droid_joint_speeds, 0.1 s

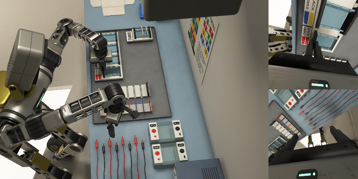R joints 137 1 -126 49 -35 100 -142, 490 -45 332, 0 0 -100, 0 -100 0, 110. L joints -36 71 48 135 -94 108 -36, 257 384 70, 0 0 -100, 92 38 0, 7. Torso joints 330. Base. Camera 748 -671 1559, -16 54 -83, 96 29 0

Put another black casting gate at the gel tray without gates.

[0.00, 0.01, 0.00, 0.01, 0.00, -0.01, 0.00, 0.00, -0.06, -0.02, -0.16, 0.00, -0.15, -0.15, -0.01, 0.95, 0.001, 0.000, 0.000, 0.00]
